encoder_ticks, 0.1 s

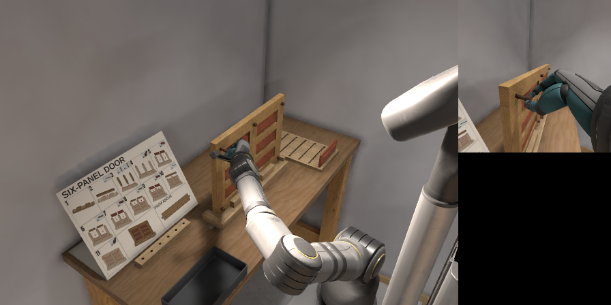R joints -81 62 -103 125 25 12 84, 515 -120 303, 76 -24 -61, -2 -94 34, 2, tips 13 29 104, 14 49 105, 5 38 53. Torso joints 589. Base. Camera -68 687 979, 48 -67 -56, -81 -58 0
1121,2751,881,3469,2337,2185,3004,2,13,29,104,14,49,105,5,38,53,589,0,0,2048

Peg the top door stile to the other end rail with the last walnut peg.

1138,2766,889,3451,2342,2200,3016,1,15,40,100,15,38,101,5,38,53,589,0,0,2048
